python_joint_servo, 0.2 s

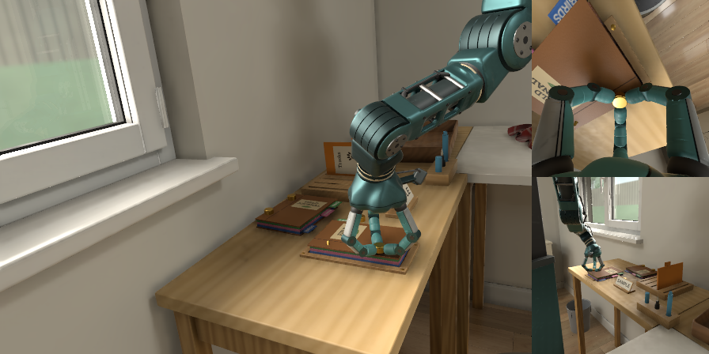R joints -33 23 53 -33 -100 -55, 426 152 20, 0 0 -100, 1 100 0, 17, tips 0 -18 135, 15 8 134, -13 8 134. Torso joints 811. Base. Camera 509 811 374, 14 -95 -28, -99 -11 -12
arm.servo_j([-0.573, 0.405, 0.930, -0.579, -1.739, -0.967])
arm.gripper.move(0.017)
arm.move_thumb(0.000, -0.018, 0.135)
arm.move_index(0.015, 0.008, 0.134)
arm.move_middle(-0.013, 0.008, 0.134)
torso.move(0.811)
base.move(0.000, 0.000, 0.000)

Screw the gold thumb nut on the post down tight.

arm.servo_j([-0.574, 0.403, 0.935, -0.579, -1.742, -0.965])
arm.gripper.move(0.002)
arm.move_thumb(0.000, -0.013, 0.132)
arm.move_index(0.008, 0.004, 0.129)
arm.move_middle(-0.008, 0.005, 0.130)
